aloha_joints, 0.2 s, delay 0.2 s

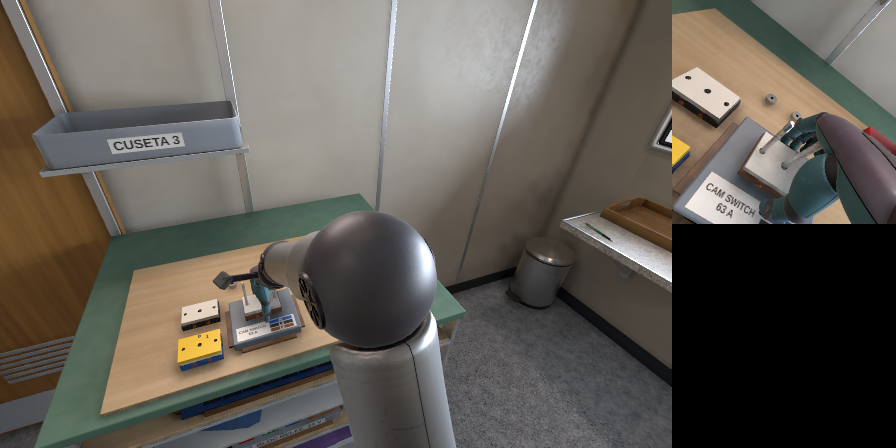R joints -17 22 -10 104 20 16 -11, 586 105 53, 1 10 -100, 100 7 2, 71, tips 15 4 124, 21 90 126, 4 90 125, -13 90 121, -28 91 109. Torso joints 600. Base. Camera 26 124 626, 79 -29 -55, -34 -94 0
[-0.293, 0.388, -0.179, 1.813, 0.345, 0.288, -0.188, 0.74, 0.015, 0.004, 0.124, 0.021, 0.090, 0.126, 0.004, 0.090, 0.125, -0.013, 0.090, 0.121, -0.028, 0.091, 0.109, 0.600, 0.000, 0.000, 0.000]

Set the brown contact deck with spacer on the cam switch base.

[-0.338, 0.355, -0.223, 1.788, 0.308, 0.345, -0.141, 0.73, 0.015, 0.004, 0.124, 0.021, 0.090, 0.125, 0.004, 0.090, 0.125, -0.013, 0.091, 0.121, -0.028, 0.091, 0.109, 0.600, 0.000, 0.000, 0.000]
